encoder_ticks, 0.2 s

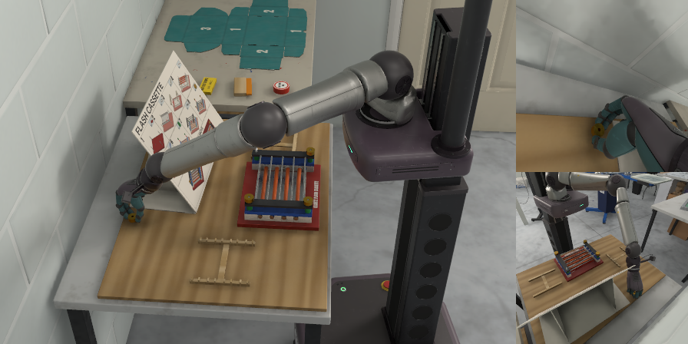R joints -28 91 -49 64 50 18 27, 714 -36 33, 0 0 -100, 77 -64 0, 18, tips 16 29 124, 24 63 125, 6 61 125, -10 40 61, -21 39 55. Torso joints 799. Base. Camera 482 1424 1345, -6 -77 -63, -100 9 -1
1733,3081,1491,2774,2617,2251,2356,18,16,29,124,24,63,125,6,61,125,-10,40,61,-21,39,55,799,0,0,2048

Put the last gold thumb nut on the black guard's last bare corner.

1702,3032,1499,2837,2612,2237,2336,3,16,42,121,23,57,123,6,55,122,-10,40,58,-21,40,53,799,0,0,2048
